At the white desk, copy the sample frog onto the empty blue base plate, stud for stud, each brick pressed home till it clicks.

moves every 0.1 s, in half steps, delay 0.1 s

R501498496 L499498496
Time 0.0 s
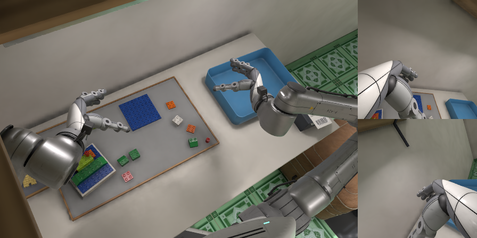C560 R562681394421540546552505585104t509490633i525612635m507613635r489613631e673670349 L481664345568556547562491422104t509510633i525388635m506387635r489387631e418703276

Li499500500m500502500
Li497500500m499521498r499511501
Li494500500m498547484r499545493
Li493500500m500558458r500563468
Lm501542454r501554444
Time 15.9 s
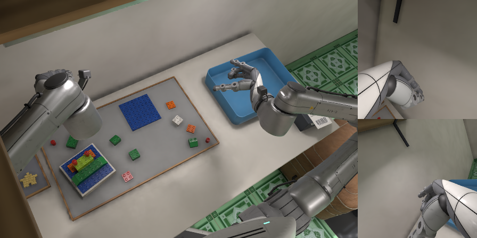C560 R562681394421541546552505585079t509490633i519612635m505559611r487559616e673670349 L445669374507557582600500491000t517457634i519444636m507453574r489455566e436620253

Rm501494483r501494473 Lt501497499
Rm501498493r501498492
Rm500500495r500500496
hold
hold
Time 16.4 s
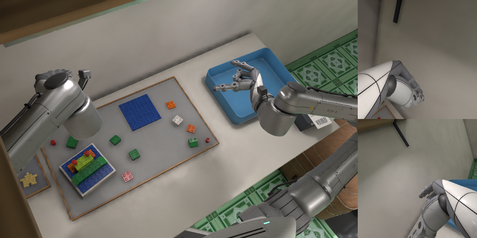C560 R562681394421541546552505585073t509490633i517612634m507547581r489543573e673670349 L445669374507557582600500491000t517457634i519444636m507453574r489455566e436620253

R501500496
R502506499499500498500
R506518502495502494500e498512508
R507532504492504491500e497522516
R507546504491502489500e490532520
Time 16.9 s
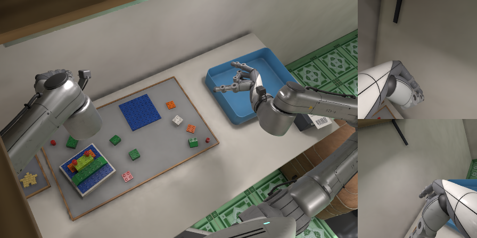C560 R563684394423544546553506584074t509490633i517612634m507547580r489544572e673672350 L445669374507557582600500491000t517457634i519444636m507453574r489455566e436621253

R504558501488500484500e486540527
R497568495485498479500e479544535
R489574488485496475500e470546545
R479576481483492472500e457544552
R470574474484486470500e449540554
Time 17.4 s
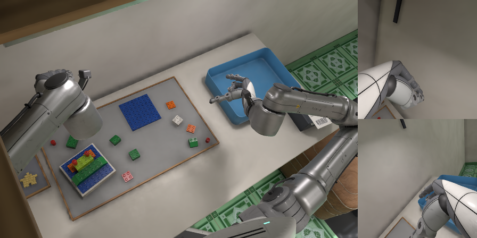C560 R563703394431561539553507584074t509490633i517612634m507547580r489544572e668682358 L445669374507557582600500491000t517457634i519444636m507453574r489455566e436621253

R465568469487482467500e444536554
R466560467489482467500e438526553 L499498496
R467550465491482468500e435516550
R472540467494482471500e442508541 Le499500504
R478530470497484474500e453504532
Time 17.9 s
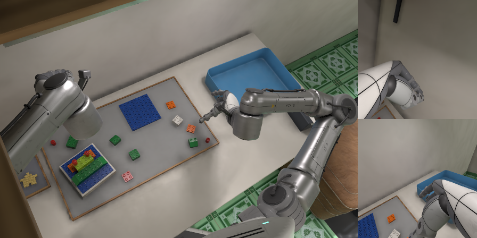C560 R555720386447582522541502591074t509490633i517612634m507547580r489544572e654690371 L445669374507557582600500491000t517457634i519444636m507453574r489455566e436621253

R485518479499488481500e464498523 Le496494507
R492514485500492487500e475502515
hold
hold
R501498496 Lt501498499
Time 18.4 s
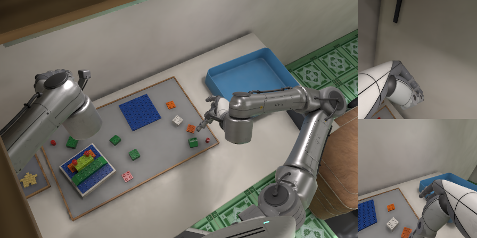C560 R552724382456588517534498594074t509490633i517612634m507547580r489544572e646690377 L445669374507557582600500491000t517457634i519444636m507453574r489455566e436620253

hold
hold
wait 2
R499496496
hold
hold
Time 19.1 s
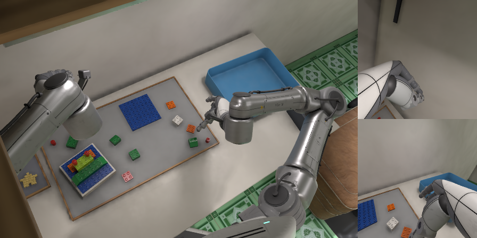C560 R552724382456588517534498594074t509490633i517612634m507547580r489544572e645690377 L445669374507557582600500491000t517457634i519444636m507453574r489455566e436620253

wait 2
Lt501497499
hold
Rt500503500i499497501
R499508496t501506501i500490502
R501524496t502509500i500487501
R501544498t502510500i500487500
R501560498t502510500i500489500 Li500503499
R499566498t502510500i500490500e504588495
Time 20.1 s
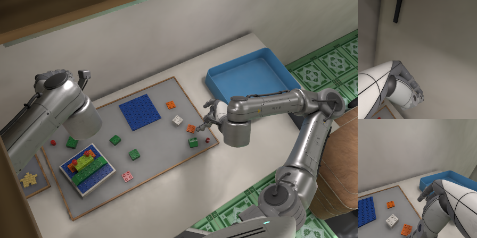C560 R552731382456588517534498594054t511501634i516597635m507547580r489544572e646693377 L445669374507557582600500491000t517457634i519444636m507453574r489455566e436620253

R498566499t502510500i500490500e503596490
R500558500t502511500i500489500e507566490
R501544498500500500500t502511500i500495500
R499524496t502509500i500495500
R499508496t500504500i500494499r500500499
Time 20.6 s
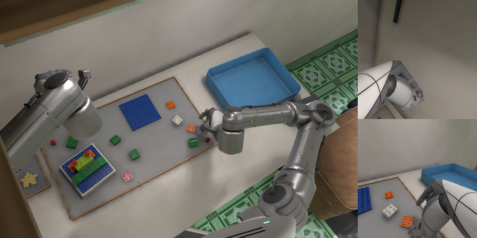C560 R552746382456588517534499594032t513517634i516583635m507547580r489544572e647709374 L445669374507557582600500491000t517457634i519444636m507453574r489455566e436621253

Rt499496500i499500500
R501498498t500498500i499500500
Rt500502500i500501500
Rt501515499i502486498m500500499r500500499
R499502498t500501500i500498500m500500501r500500501
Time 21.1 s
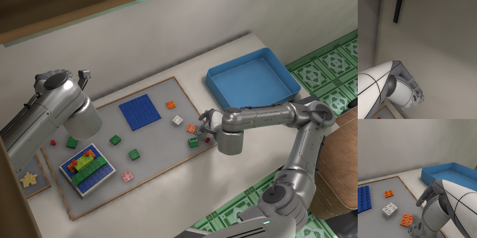C560 R552747382456588517534499594028t513519634i516580635m507547580r489544571e647709374 L445669374507557582600500491000t517457634i519444636m507453574r489455566e436621253

R492516500t500501501i500498501m500500501r500500501
R485528502t500500501i499499501m500500501
R482534503
R482534503502500501500t501506500i500494500
R485526502t501506500i500495500
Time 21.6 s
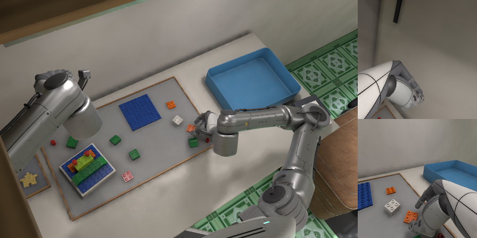C560 R549753383456588517534499594019t514525634i516573635m507547580r489544571e645714374 L445669374507557582600500491000t517457634i519444636m507453574r489455566e436621253

R489516501t501506500i500495500
R496508501t501505500i500494500
Rt501505500i500495500
Rt500500499i501494500
Ri501493499
Ri501492499
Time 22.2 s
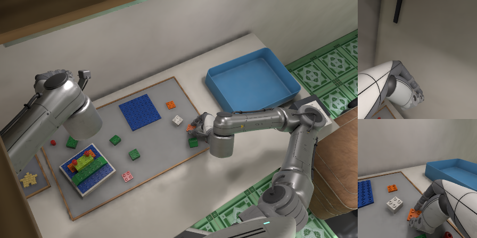C560 R547756383456588517534498594010t515530634i517567636m507547580r489544571e643717374 L445669374507557582600500491000t517457634i519444636m507453574r489455566e436621253

Ri501492499
Rt500503500i500496499
Rt501511498i502488496m500500498r500500498
Rt502519495i503481492m500500496r500500497
Rt502520494i504478491r500500497
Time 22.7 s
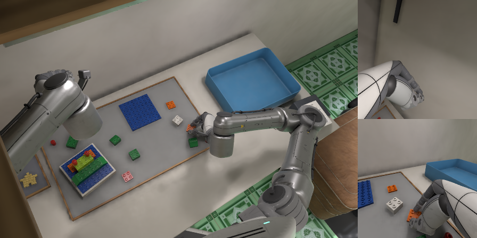C560 R547756384456588518534498594007t515531634i517563636m507547580r489544571e643717374 L445669374507557582600500491000t517457634i519444636m507453574r489455566e436621253

Rt501518494m500500497r500500497
Rt501518494m500500497r500500497
Rt501518494m500500497r500500497
Rt501518494m500500497r500500497
R501494498t502518494m500500497r500501497
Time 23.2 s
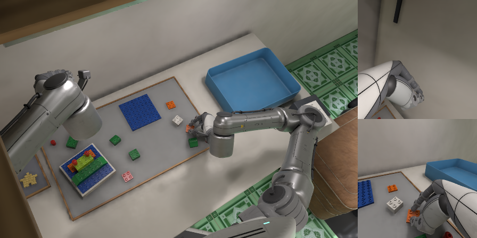C560 R547756383456588517534498594004t516534633i524560636m507547574r489544566e643717374 L445669374507557582600500491000t517457634i519444636m507453574r489455566e436621253

R501478498t502518494m500500497r500501497
R492458500500502500500t501517494i496482491m500500497r500501497
R465444506500510500500t500508498i497493497m500500497e434466541
R435444514500520500500t500509497i499491496m500501498r500501498e387458558
R420458518501526498500t499495503i499508504m500500511r500498510e366458558
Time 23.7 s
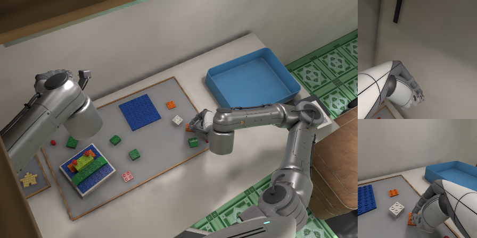C560 R545749384456588518536499593000t517540632i519552632m507547570r489545561e638713378 L445669374507557582600500491000t517457634i519444636m507453574r489455566e436621253

R445478509t500498502i499505503e411476532
Rt500500502i499502502m500500509r500499509e468494509
Rt501504500
Rt501505501i500498500
Rt501505500
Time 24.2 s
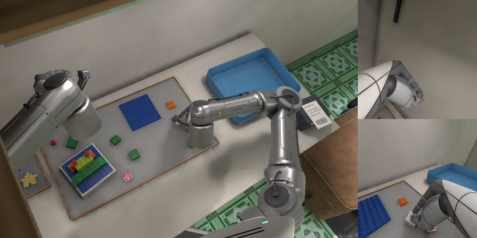C560 R534744387459588523547498588000t517539634i518555636m507547580r489543571e620708386 L445669374507557582600500491000t517457634i519444636m507453574r489455566e436620253

Rt501505500
R507496498500496500500t500499499i499506500
R523490494501490502500t499495500i499508500e540468493
R540490493502482507500t499491499i498515501e577448481
R552492493502474509500t498489500i498513500e613440465
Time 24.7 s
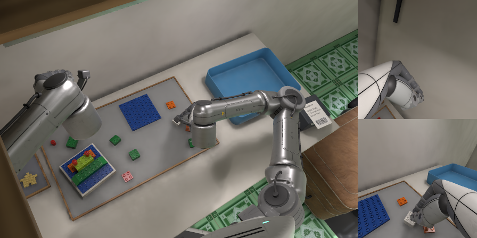C560 R536743387458588522544498590000t517541634i517559636m507547580r489543572e624705385 L445669374507557582600500491000t517457634i519444636m507453574r489455566e436620253

R557500492502470509500t498489500i499512499e628450448
R557508490502468509500t498489500i500510499e630452434
R550516492502470509500t498490500i500510499
R540522493502476507500
R525520495501484504500
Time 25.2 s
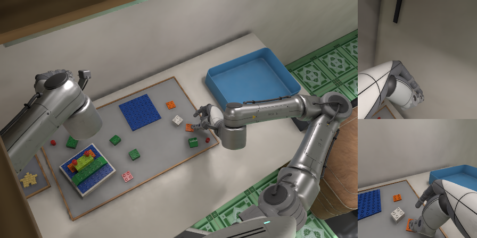C560 R549744385447584512520499598022t514524634i516577635m507547580r489543572e654691372 L445669374507557582600500491000t517457634i519444636m507453574r489455566e436620253

R511510497
hold
hold
Lt501496499
R497504497t501505500i500497500
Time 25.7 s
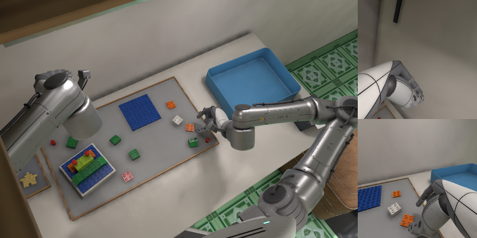C560 R552747384445583508513499599027t514521634i516581635m507547580r489543572e660687366 L445669374507557582600500491000t517457634i519444636m507453574r489455566e436620253

R486518498t501507500i500496500
R477530499i500496500
R477534501t501504500i500496500
R479530500i500496500
R484524499t500503499i500498500
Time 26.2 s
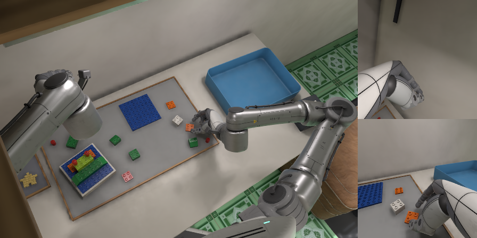C560 R547754385445583508513499599017t515528634i516575635m507547580r489543572e655697370 L445669374507557582600500491000t517457634i519444636m507453574r489455566e436620253

R488514497t501514496i501488497m500500498r500500498
Rt500499500i500498500m499500500r500500499
R499500498t500505499i501494499m500500499r500500499
Rt500503500i501496500m500500497r500500497
Rt500507499i500494499 Lt500497499
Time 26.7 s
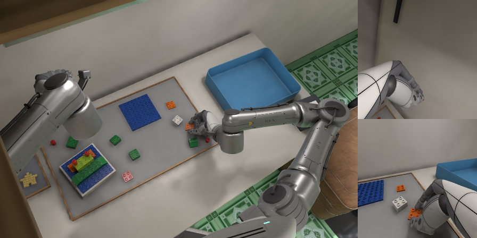C560 R546756385445583508513499599008t516534633i517569634m507547579r489543570e654699371 L445669374507557582600500491000t517457634i519444636m507453574r489455566e436620253

Rt500505499m500500497r500500497
Rt500505499m500500497r500500497
Rt500505499i501494498m500500497r500501497
Rt500506498i501492498m500500497
Rt500507497i501491497m500501498r500501498
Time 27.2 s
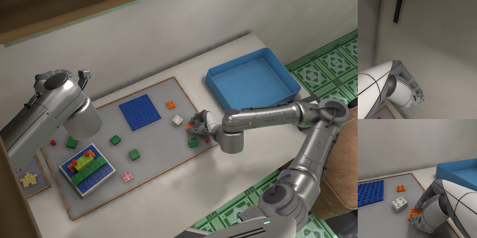C560 R546756385445583508513499599004t517537633i517568634m507548572r489545564e654699371 L445669374507557582600500491000t517457634i519444636m507453574r489455566e436620253

Rt500508497i501490497m500501498
Rt500509497i501489496
R501490498t500510497i501488496m500500498r500501499
R501472498t500511497i502487496r500501498
R487454500499504502500t500512496m500500498
R459442504499516502500t500506498i501494498m500501498r500501498
R434446512500526500500t499503499i500497499 L499498496
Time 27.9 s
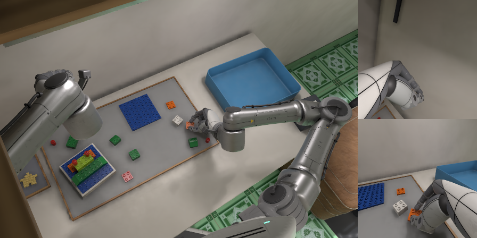C560 R545752385445583509514499599005t516537633i517567634m507548570r489546562e653697372 L445669374507557582600500491000t517457634i519444636m507453574r489455566e436620253

R416458517501534498500t500505498i501494498
R409472517500538500500t500508498i501492498e336544560
R411482513500538500500t500510497i501490497e338514548
R413488512502538501500t501512496i502488496m500500499e344490535
R417492513502538499500t501514495i502486495e349476522
